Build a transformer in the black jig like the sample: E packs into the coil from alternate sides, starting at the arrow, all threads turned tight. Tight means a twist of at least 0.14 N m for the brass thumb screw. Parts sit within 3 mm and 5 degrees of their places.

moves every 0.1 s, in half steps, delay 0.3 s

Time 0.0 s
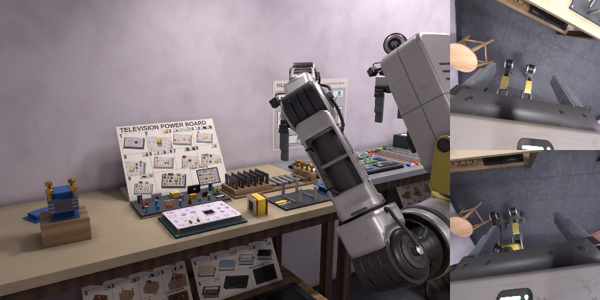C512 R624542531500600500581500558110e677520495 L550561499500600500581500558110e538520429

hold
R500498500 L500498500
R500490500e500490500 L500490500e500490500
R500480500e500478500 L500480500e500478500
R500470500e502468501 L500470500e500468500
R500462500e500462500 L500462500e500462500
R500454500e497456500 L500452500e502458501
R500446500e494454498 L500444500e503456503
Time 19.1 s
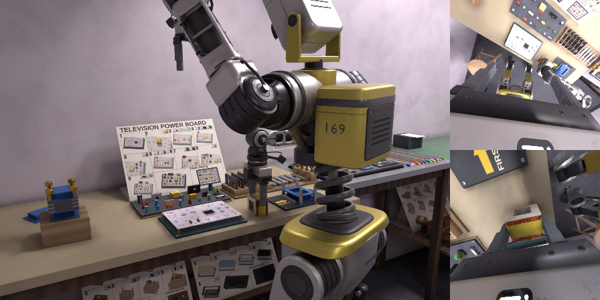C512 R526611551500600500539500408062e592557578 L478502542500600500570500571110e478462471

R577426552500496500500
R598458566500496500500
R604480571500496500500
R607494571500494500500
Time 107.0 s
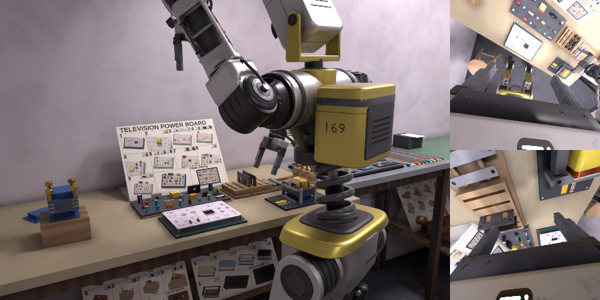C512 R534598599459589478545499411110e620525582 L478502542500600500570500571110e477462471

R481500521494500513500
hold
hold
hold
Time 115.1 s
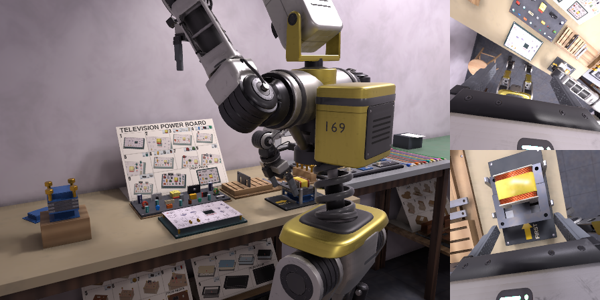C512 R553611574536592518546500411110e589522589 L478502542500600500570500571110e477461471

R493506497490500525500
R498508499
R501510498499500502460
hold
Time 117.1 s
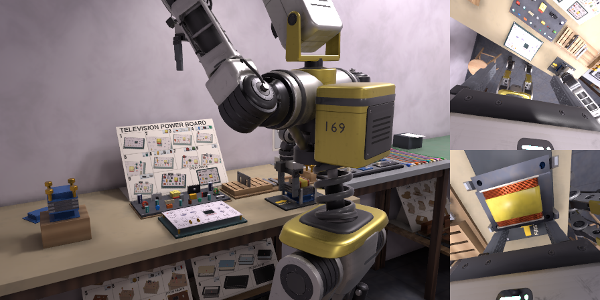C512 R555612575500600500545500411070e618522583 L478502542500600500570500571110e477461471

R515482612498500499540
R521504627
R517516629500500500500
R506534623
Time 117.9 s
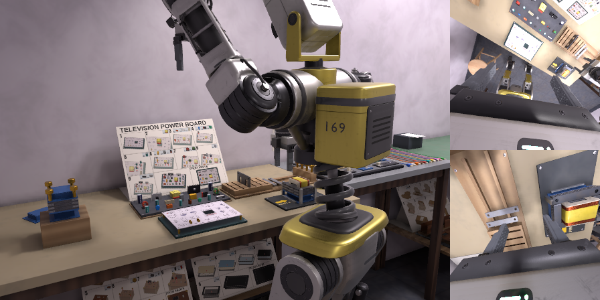C512 R556602614500600499545499411072e614520584 L478502542500600500570500571110e477461471

hold
hold
hold
R500516500
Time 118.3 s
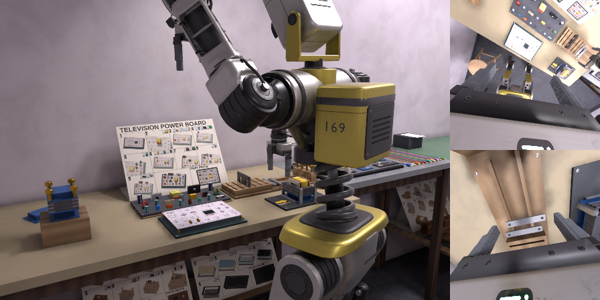C512 R554609624500600499545499411110e607523586 L478502542500600500570500571110e477461471

R500534500
R500542500
R500538500
R500524500
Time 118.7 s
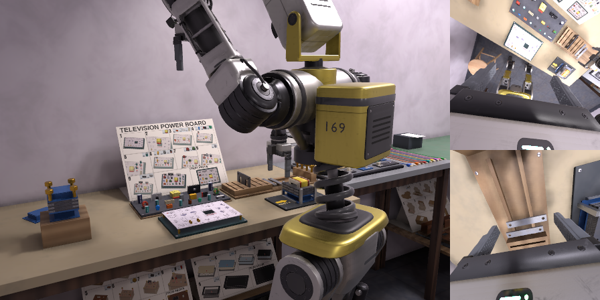C512 R554610624500600500545500411110e607523586 L478502542500600500570500571110e477461471

R498508499502500501500
hold
hold
hold
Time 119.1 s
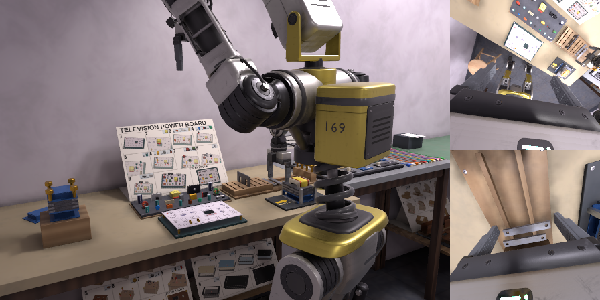C512 R554618624500600500545500411110e604526587 L478502542500600500570500571110e477461471

R500500500500500500476
hold
hold
hold
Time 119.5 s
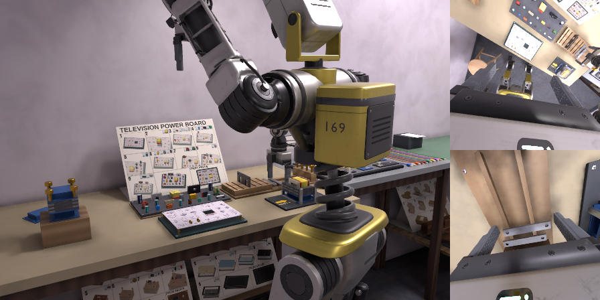C512 R554618624500600501545501411110e604526587 L478502542500600500570500571110e477461471

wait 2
R500474500e503486503
R503448497e521472496
R514428480e544466490
R531426458
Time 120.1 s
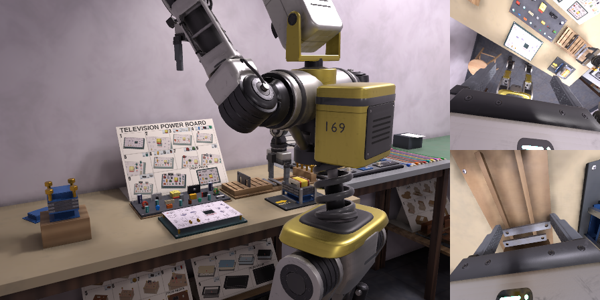C512 R554617624500600501545500411095e604526587 L478502542500600500570500571110e477461471

R552452432
R567482413
R575500404
R572502404497500500500
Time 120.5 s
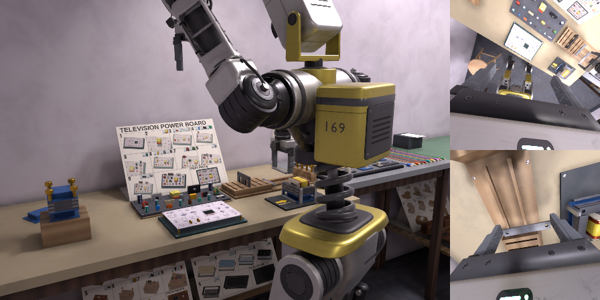C512 R559603618500600501545501411095e613520584 L478502542500600500570500571110e477461471

R557502410
R540504422
R520506437
R505508450
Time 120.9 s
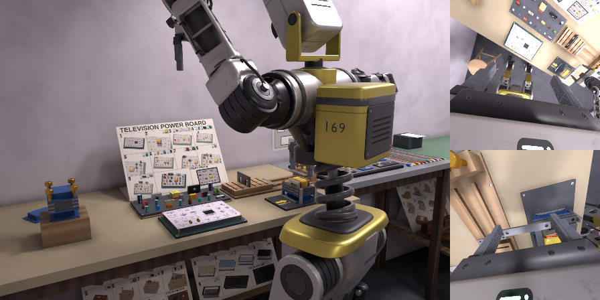C512 R574602599499600501545501411095e634520573 L478502542500600500570500571110e477461471

R497506472
R498502490
hold
hold
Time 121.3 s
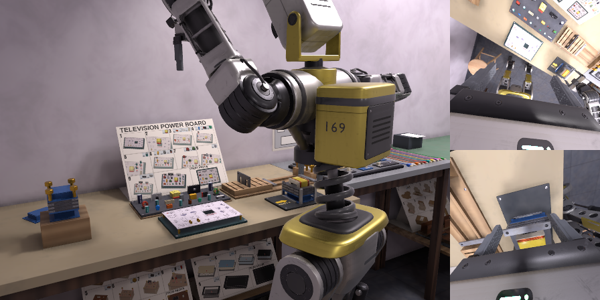C512 R578604586500600500545500411095e642520566 L478502542500600500570500571110e477461471

R498508499
R496518499
R496522499
R498520499
R500512500
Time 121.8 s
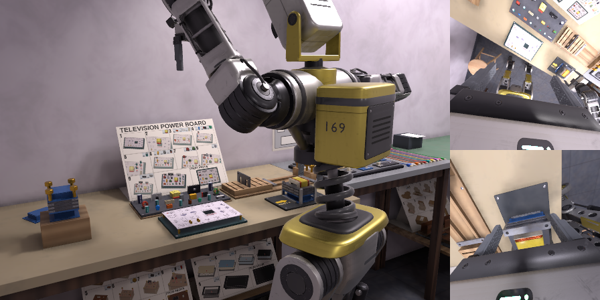C512 R578605586500600500545500411095e641520567 L478502542500600500570500571110e477461471

hold
hold
R500500500500500500515
hold
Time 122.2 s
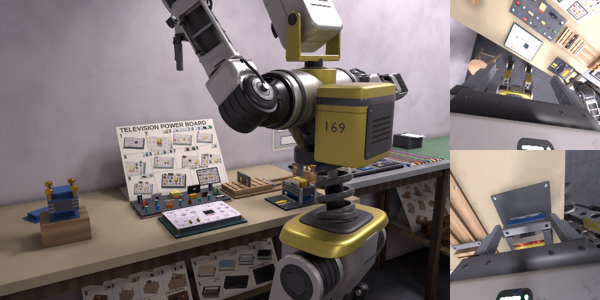C512 R577608586500600500545500411095e640521568 L478502542500600500570500571110e477461471

hold
hold
hold
hold
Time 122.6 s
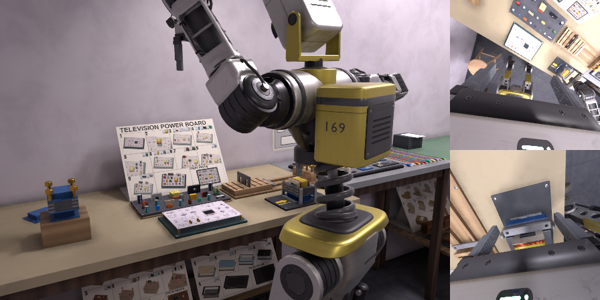C512 R577608586499600500545500411110e640521568 L478502542500600500570500571110e477461471

R503474503
R498450506500500497500
R469444516503502490500
R432454527508500483500
R404470536512500476500e384486589 Le502500501
R393484537513500472500
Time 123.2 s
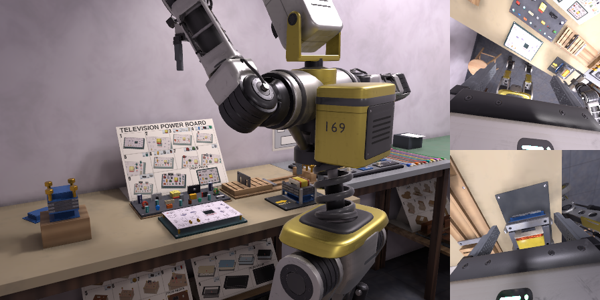C512 R577601587501600500545500411110e641520567 L478502542500600500570500571110e477461471

R391490540514500470500
R387496538514500470500
R389500542515500469500
R391506543518498465500
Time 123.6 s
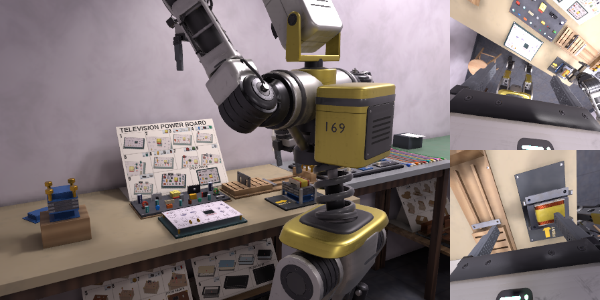C512 R557596594519598509545500411110e619518582 L478502542500600500570500571110e478461471

R401510543519498464500
R411512541519498464500
R426512535515498469500
R439510528512498476500
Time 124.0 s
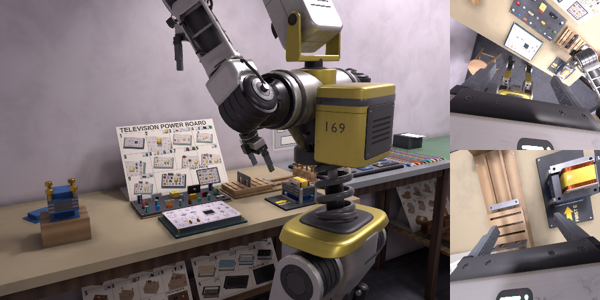C512 R533596602542589520545499411110e582519589 L478502542500600500570500571110e478461471

R462508518510498485500
R485504509
hold
hold
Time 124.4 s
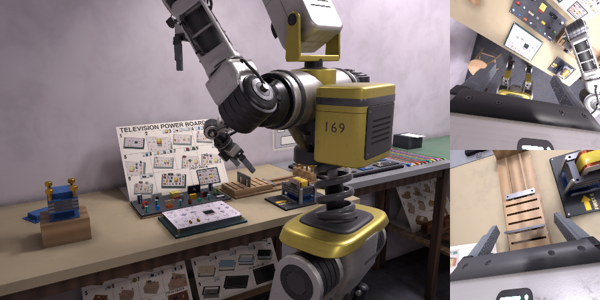C512 R518598608559576529544499410110e552526579 L478502542500600500570500571110e478461471

R499500502500500500500
R499500502
R500506500
R500520500
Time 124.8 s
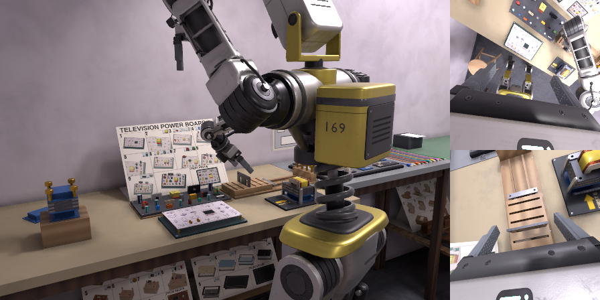C512 R518598609560574530545500411110e548527577 L478502542500600500570500571110e478461471

R500534500
R500540500
R500538500
R498522499
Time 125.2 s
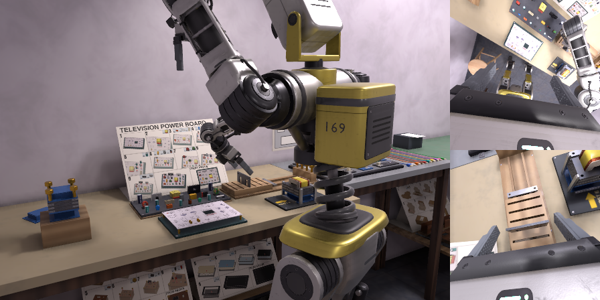C512 R517602609560574530545500411110e547530575 L478502542500600500570500571110e478461471

hold
R500500500
R500500500500500500476
hold
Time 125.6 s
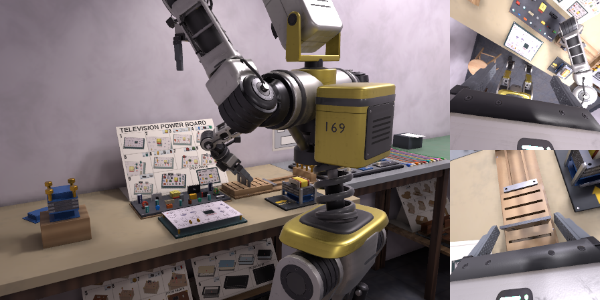C512 R517607609560574530545500411110e546533574 L478502542500600500570500571110e478461471

hold
hold
hold
hold
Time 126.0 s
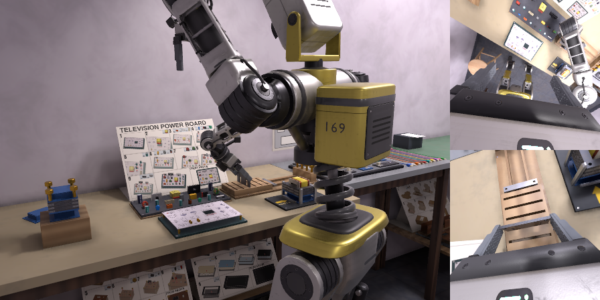C512 R517607609560574530545500411096e546533574 L478502542500600500570500571110e478461471

R500474500
R501444498499500502500
R507410501499500504500
R518400497495500509500e554424538
R544432490488500524500e598430548 Le500500500
R571478482481502536500
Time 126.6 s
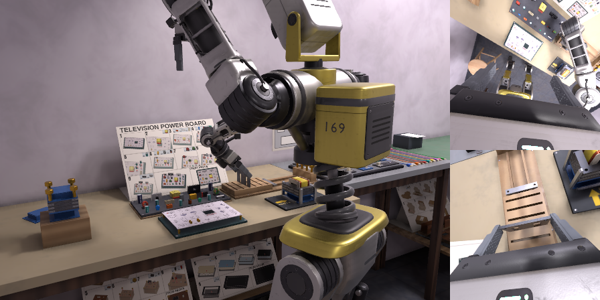C512 R517602609560575530545500411096e548530576 L478502542500600500570500571110e478461471

R589504479475502547500
R597512475473502553500
R599514472472500557500
R601516471472500560500
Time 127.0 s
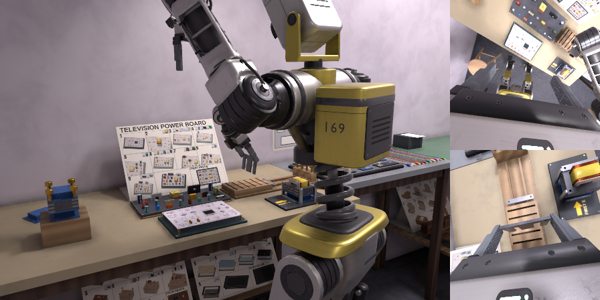C512 R526589607547585524545500411096e568516586 L478502542500600500570500571110e478461471

R604514470472500560500
R605512472471502559500
R605508472471502559500
R607508473471500559500
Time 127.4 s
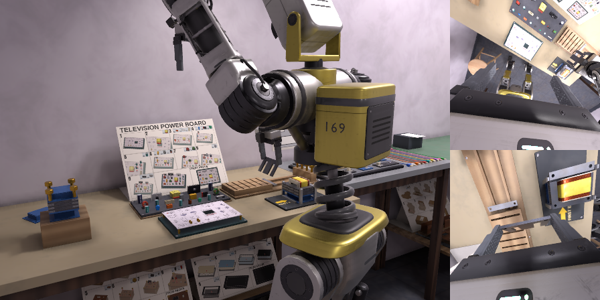C512 R547591602508600504545500411096e610517586 L478502542500600500570500571110e478461471

R607508473471500559500e585508401
R605508474472500557500e558512421
R587514478479500552500e532514451
R558530482484500539500e507510488
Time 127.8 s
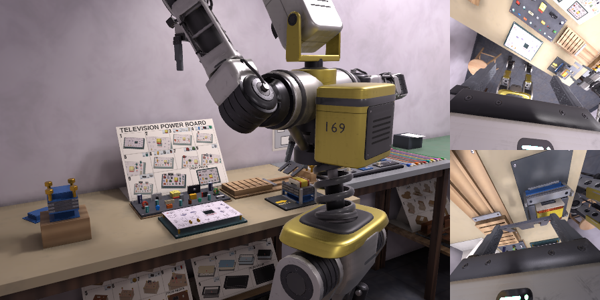C512 R569593596466592482545499411096e643520565 L478502542500600500570500571110e478461471

R528544487490498522500e488504518
R505550491e479496532
R495540496e479492532
R495522496500500500500
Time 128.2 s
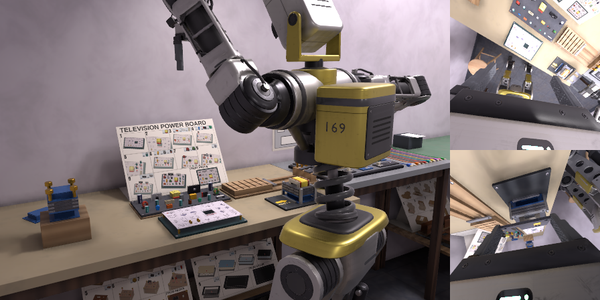C512 R588599592435568467544500410096e650522556 L478502542500600500570500571110e478462471

R498504499
hold
hold
hold
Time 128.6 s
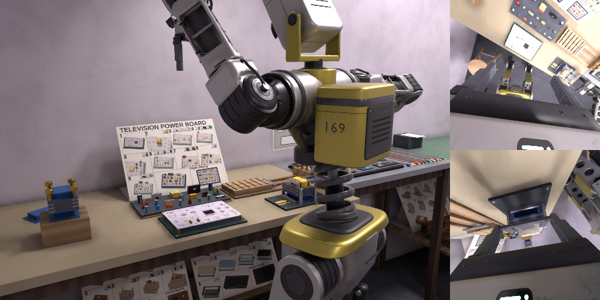C512 R588606591434567466545500411096e647521560 L478502542500600500570500571110e478462471

hold
R496500499
R493502497
R489504494499500502500
R489502494
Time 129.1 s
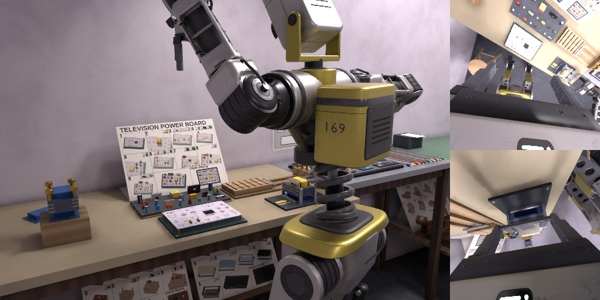C512 R588606591434567466545500411096e647521560 L478502542500600500570500571110e478462471

R488500496500500503500
R490500497
R491500495
R489498494
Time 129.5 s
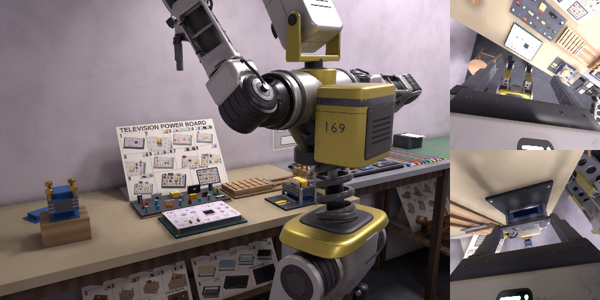C512 R586606590433566466545500411096e647522561 L478502542500600500570500571110e478462471

R489498494
R489498494e498494506
R489500494
R489500494
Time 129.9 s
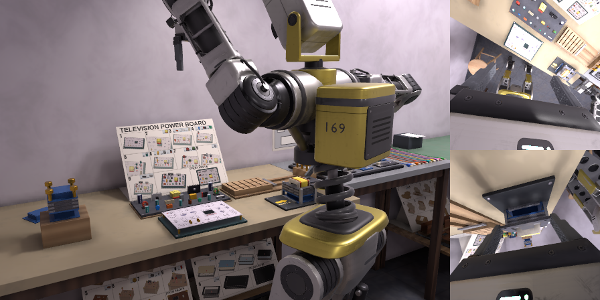C512 R583606589433566466545500411096e647521561 L478502542500600500570500571110e478462471

R488498496
R490498497
R491500495
R489500494
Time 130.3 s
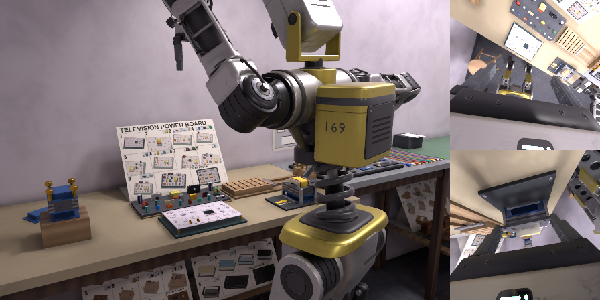C512 R581606588433566466545500411096e646521561 L478502542500600500570500571110e478461471

R489500494
R489498494
R491498495
R493498497
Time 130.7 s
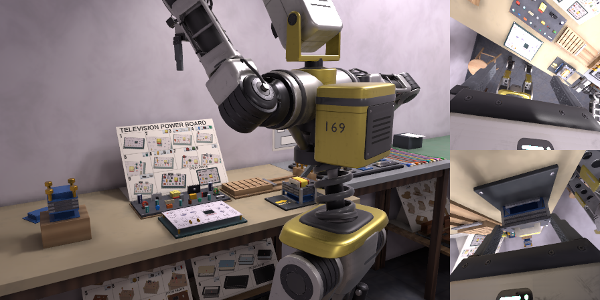C512 R579606586433566466545500411096e646521562 L478502542500600500570500571110e478461471

hold
hold
hold
R500500500500500500514
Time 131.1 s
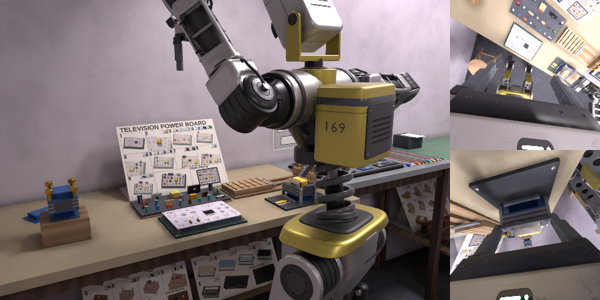C512 R577606586433566466545500411096e646521562 L478502542500600500570500571110e478461471

hold
hold
hold
R502502501501500496500
R504506501506500487500
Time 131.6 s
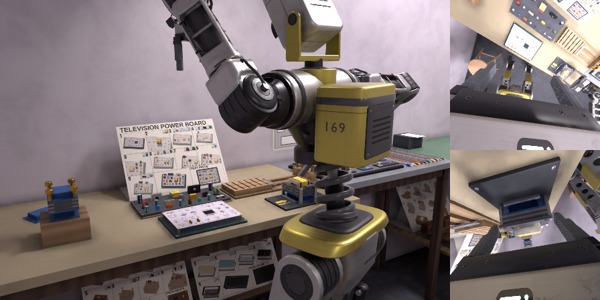C512 R577606586433566466545500411110e645521562 L478502542500600500570500571110e478461471

R507510503511500473500
R512514504519500461500
R513518506523500452500
R515518507524500448500
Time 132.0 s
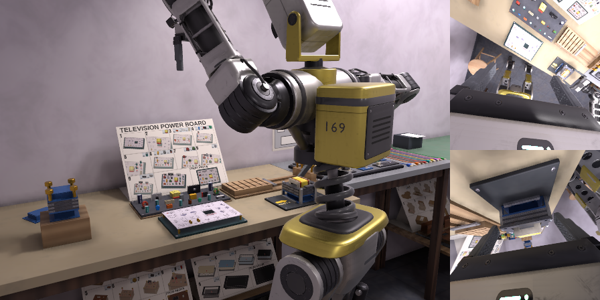C512 R577607586436569467545500411110e646520562 L478502542500600500570500571110e478461471

R517516508524500448500
R518514509524500448500
R517510511525500450500
R514508508520500459500
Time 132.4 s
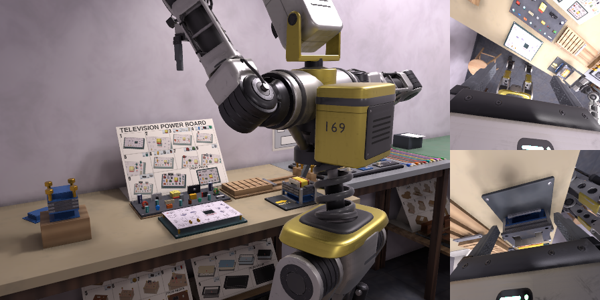C512 R580610587462590480545500411110e646518561 L478502542500600500570500571110e478461471

R509506508514502473500
R505508504
R500510500503500497460
hold
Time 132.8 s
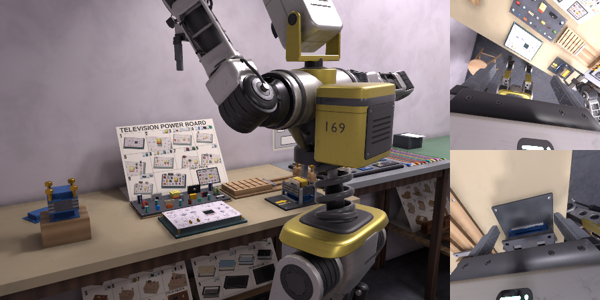C512 R583613589497600498546500411110e641519567 L478502542500600500570500571110e478461471

hold
hold
R498500499
R488500493
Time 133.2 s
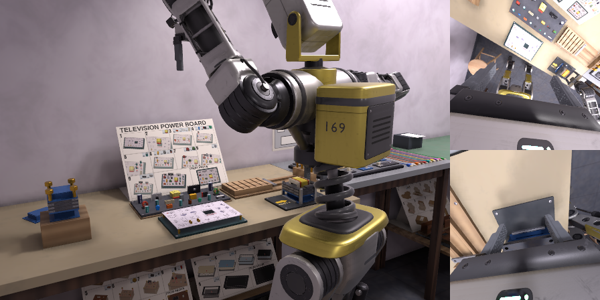C512 R583614589500600500545500411070e640520568 L478502542500600500570500571110e478461471

R478500490
R476500488
R479500491
R485500493
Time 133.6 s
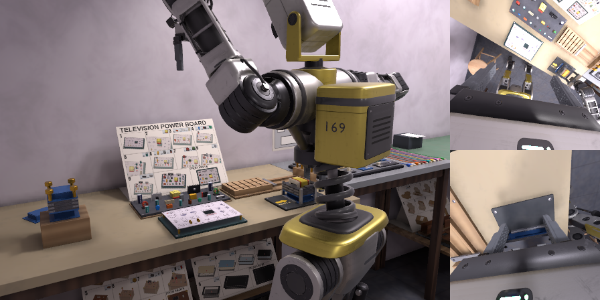C512 R581614588500600500545500411070e639520569 L478502542500600500570500571110e478461471

R491500495
R494500498
hold
hold
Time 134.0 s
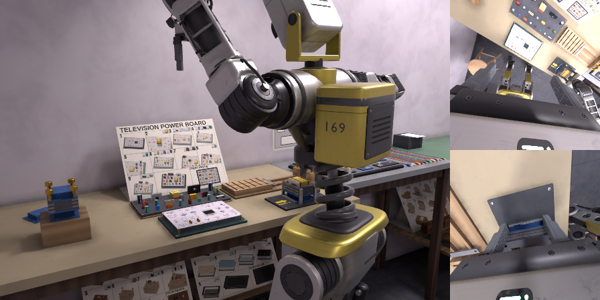C512 R578614586500600500545500411070e638521570 L478502542500600500570500571110e478461471

R502472504
R505444509500504500500
R506424518500520500500
R500424528500542500500
